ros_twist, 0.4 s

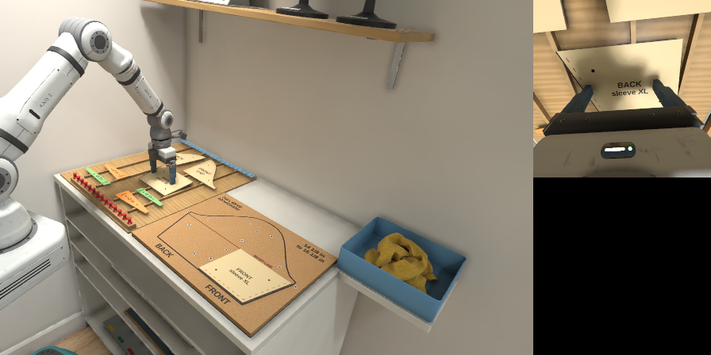R 623 -53 33, 0 -1 -100, -34 -94 1, 110. Base. Camera -355 -787 665, 85 28 -45, 36 -93 10

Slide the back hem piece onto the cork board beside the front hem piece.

twist: {linear: {x: -0.026, y: -0.068, z: -0.001}, angular: {x: 0.04, y: 0.00, z: 0.00}}
gripper: {position: 0.110}
cmd_vel: {linear: {x: 0.000, y: 0.000}, angular: {z: 0.000}}
